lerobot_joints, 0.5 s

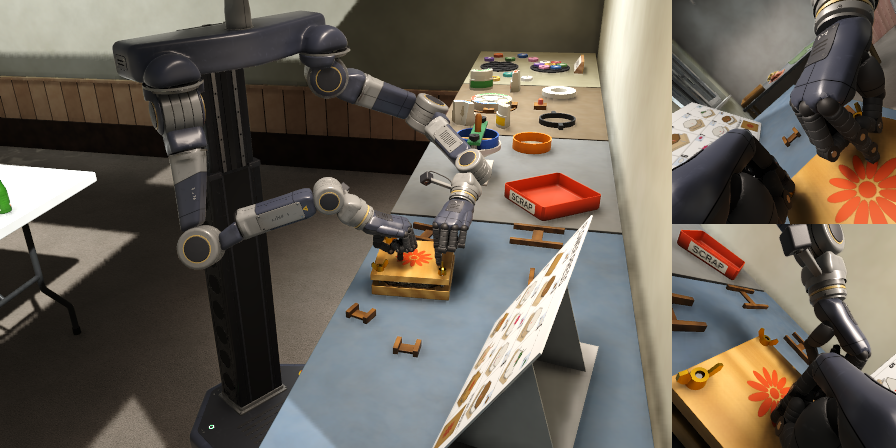R joints 14 24 -63 95 22 -53 1, 438 117 919, 15 21 -97, 59 77 26, 0, tips 21 42 81, 18 41 122, 6 44 75, -10 40 66, -22 38 60. L joints 57 63 -95 77 119 -47 -72, 527 145 935, 13 -32 -94, -35 87 -34, 0, tips 21 -44 80, 17 -50 125, 6 -44 74, -10 -40 67, -22 -39 60. Torso joints 649. Base. Camera 1379 -847 1658, -70 57 -44, 65 76 -5
{"right_j1.pos": 13.7, "right_j2.pos": 24.2, "right_j3.pos": -63.1, "right_j4.pos": 95.1, "right_j5.pos": 21.5, "right_j6.pos": -53.4, "right_j7.pos": 1.3, "right_grip.pos": 0, "right_thumb_x.pos": 20.8, "right_thumb_y.pos": 42.1, "right_thumb_z.pos": 80.9, "right_index_x.pos": 18.3, "right_index_y.pos": 41.1, "right_index_z.pos": 121.9, "right_middle_x.pos": 5.9, "right_middle_y.pos": 43.8, "right_middle_z.pos": 74.5, "right_ring_x.pos": -10.1, "right_ring_y.pos": 40.3, "right_ring_z.pos": 66.3, "right_little_x.pos": -22.3, "right_little_y.pos": 38.4, "right_little_z.pos": 59.8, "left_j1.pos": 57.3, "left_j2.pos": 63.3, "left_j3.pos": -95.0, "left_j4.pos": 76.8, "left_j5.pos": 118.9, "left_j6.pos": -47.0, "left_j7.pos": -72.0, "left_grip.pos": 0, "left_thumb_x.pos": 21.1, "left_thumb_y.pos": -43.9, "left_thumb_z.pos": 80.5, "left_index_x.pos": 16.8, "left_index_y.pos": -49.9, "left_index_z.pos": 125.2, "left_middle_x.pos": 6.0, "left_middle_y.pos": -43.7, "left_middle_z.pos": 74.4, "left_ring_x.pos": -10.4, "left_ring_y.pos": -40.4, "left_ring_z.pos": 66.5, "left_little_x.pos": -22.4, "left_little_y.pos": -38.9, "left_little_z.pos": 60.0, "t1.pos": 648.8, "forward.pos": 0.0, "left.pos": 0.0, "turn_left.pos": 0.0}

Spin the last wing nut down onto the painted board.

{"right_j1.pos": 13.7, "right_j2.pos": 24.0, "right_j3.pos": -63.3, "right_j4.pos": 93.5, "right_j5.pos": 21.3, "right_j6.pos": -52.8, "right_j7.pos": 0.8, "right_grip.pos": 0, "right_thumb_x.pos": 21.4, "right_thumb_y.pos": 44.4, "right_thumb_z.pos": 80.7, "right_index_x.pos": 14.8, "right_index_y.pos": 44.7, "right_index_z.pos": 123.0, "right_middle_x.pos": 5.8, "right_middle_y.pos": 44.0, "right_middle_z.pos": 74.7, "right_ring_x.pos": -10.2, "right_ring_y.pos": 40.6, "right_ring_z.pos": 66.3, "right_little_x.pos": -22.3, "right_little_y.pos": 38.9, "right_little_z.pos": 60.2, "left_j1.pos": 49.1, "left_j2.pos": 64.2, "left_j3.pos": -91.4, "left_j4.pos": 67.4, "left_j5.pos": 121.6, "left_j6.pos": -48.5, "left_j7.pos": -74.0, "left_grip.pos": 0, "left_thumb_x.pos": 21.7, "left_thumb_y.pos": -44.4, "left_thumb_z.pos": 80.6, "left_index_x.pos": 17.1, "left_index_y.pos": -45.8, "left_index_z.pos": 123.6, "left_middle_x.pos": 5.9, "left_middle_y.pos": -43.2, "left_middle_z.pos": 74.6, "left_ring_x.pos": -10.3, "left_ring_y.pos": -40.4, "left_ring_z.pos": 66.5, "left_little_x.pos": -22.4, "left_little_y.pos": -38.9, "left_little_z.pos": 60.0, "t1.pos": 647.4, "forward.pos": 0.1, "left.pos": 0.1, "turn_left.pos": 0.0}
